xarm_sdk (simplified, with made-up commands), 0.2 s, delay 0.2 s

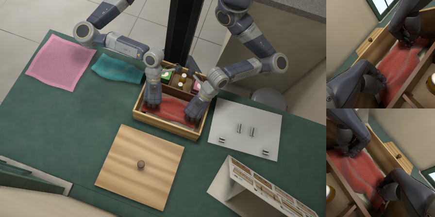R 459 33 42, -5 0 -100, 94 33 -5, 0, tips 13 45 124, 20 52 126, 4 47 125, -13 47 122, -28 49 110. L 461 189 39, -1 0 -100, -94 35 1, 0, tips 15 -35 126, 24 -49 125, 2 -49 126, -13 -47 122, -27 -49 110. Base. Camera 896 139 1130, -36 -6 -93, -32 94 7
right.set_servo_cartesian([458.8, 32.6, 42.0, -177.0, -1.0, 109.2])
right.set_gripper_position(0)
right.move_thumb(13.3, 45.4, 123.7)
right.move_index(19.5, 51.7, 126.0)
right.move_middle(3.8, 46.7, 125.3)
right.move_ring(-12.7, 47.1, 121.8)
right.move_little(-27.9, 49.3, 109.6)
left.set_servo_cartesian([460.8, 189.1, 39.1, 179.2, -0.2, -110.6])
left.set_gripper_position(0)
left.move_thumb(15.0, -35.3, 125.7)
left.move_index(23.7, -49.1, 125.4)
left.move_middle(2.5, -48.5, 126.2)
left.move_ring(-12.6, -46.5, 121.9)
left.move_little(-27.1, -49.3, 109.7)
base.move(0.0, 0.0, 0.0)

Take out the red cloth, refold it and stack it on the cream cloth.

right.set_servo_cartesian([459.4, 32.0, 43.4, -177.4, -1.0, 109.2])
right.move_thumb(17.4, 64.0, 115.4)
right.move_index(19.3, 37.9, 120.8)
right.move_middle(4.6, 41.1, 122.0)
right.move_ring(-12.7, 47.0, 121.8)
right.move_little(-27.8, 50.1, 109.6)
left.set_servo_cartesian([461.1, 188.5, 40.4, 178.4, -0.3, -110.6])
left.move_thumb(17.2, -61.6, 115.9)
left.move_index(19.7, -36.0, 119.9)
left.move_middle(4.2, -40.9, 121.9)
left.move_little(-27.2, -49.2, 109.7)
base.move(-0.1, 0.0, 0.0)
